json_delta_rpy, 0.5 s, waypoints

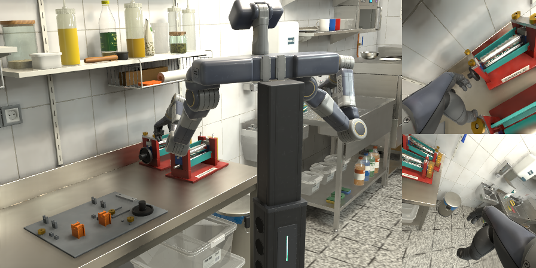R 283 -461 362, 0 0 -100, 100 1 0, 70, tips 15 4 124, 24 89 126, 6 89 125, -10 41 65, -22 39 59. L 637 211 192, 0 0 -100, -84 -55 0, 55, tips 12 -14 124, 24 -84 125, 6 -85 125, -10 -40 66, -21 -39 59. Base. Camera -1357 741 768, 91 -33 -26, -35 -94 -3

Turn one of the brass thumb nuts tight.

{"right": {"position": {"x": -0.5, "y": -0.4, "z": -0.1}, "thumb": {"thumb_x": -0.1, "thumb_y": 0.1, "thumb_z": 0.0}, "ring": {"ring_x": 0.0, "ring_y": 0.0, "ring_z": -0.7}, "little": {"little_x": 0.3, "little_y": 0.0, "little_z": -0.4}}, "left": {"position": {"x": -0.3, "y": -3.5, "z": 1.2}, "rotation": {"roll": 0.0, "pitch": -0.1, "yaw": 0.0}, "grip": 0.76, "thumb": {"thumb_x": 6.9, "thumb_y": 18.7, "thumb_z": -0.8}, "index": {"index_x": 0.0, "index_y": -0.5, "index_z": -0.2}, "middle": {"middle_x": 0.0, "middle_y": -0.1, "middle_z": 0.0}, "ring": {"ring_x": 0.0, "ring_y": 0.0, "ring_z": -0.1}, "little": {"little_x": 0.7, "little_y": 0.2, "little_z": -0.8}}, "base": {"forward": 0.2, "left": 0.1, "turn_left": 0.0}}
